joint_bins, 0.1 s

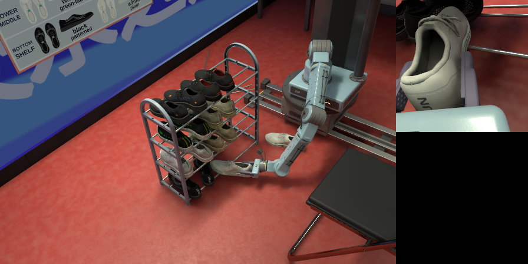R joints -28 106 -31 63 -89 72 -39, 648 -82 95, 41 -91 -5, -91 -41 2, 58. Torso joints 10. Base. Camera 1738 741 1593, -51 -54 -67, -66 75 -10

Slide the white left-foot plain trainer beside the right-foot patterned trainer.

131 129 127 123 129 129 124 178 128 128 128 128
